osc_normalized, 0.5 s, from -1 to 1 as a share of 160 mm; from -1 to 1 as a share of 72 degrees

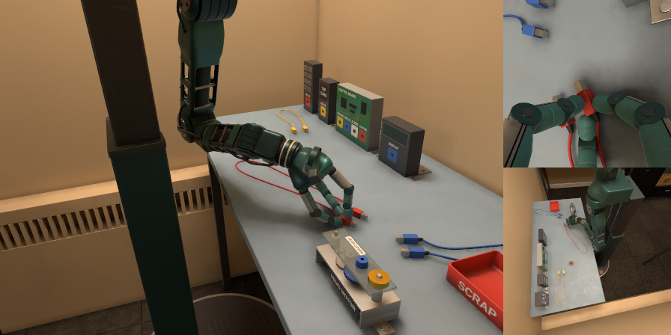R 252 -268 20, 43 -43 -80, -56 57 -60, 12, tips 0 -13 153, 14 8 152, -13 7 153. Base. Camera -129 -820 461, 29 85 -44, 93 -35 -6

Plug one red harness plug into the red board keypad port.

[0.000, -0.003, 0.064, 0.000, 0.000, 0.000, 1.00, 0.000, 0.015, -0.005, -0.015, -0.006, -0.009, 0.015, -0.009, -0.006, 0.000, 0.000, 0.000]
